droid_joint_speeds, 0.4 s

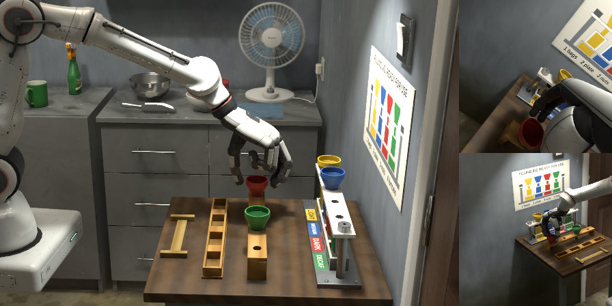R joints -19 9 107 -25 33 17, 646 188 99, 0 0 -100, 100 9 0, 65, tips 21 23 177, 34 109 178, 9 110 178, -14 58 94, -30 55 84. Torso joints 375. Base. Camera 754 -1206 694, -12 93 -35, 99 13 1

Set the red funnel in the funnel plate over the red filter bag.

[0.00, 0.00, 0.00, 0.00, 0.00, 0.00, 0.63, 0.000, 0.014, 0.000, 0.000, -0.014, 0.000, 0.000, -0.014, 0.000, 0.000, 0.000, 0.000, 0.000, 0.000, 0.000, 0.000, 0.000, 0.000, 0.000]
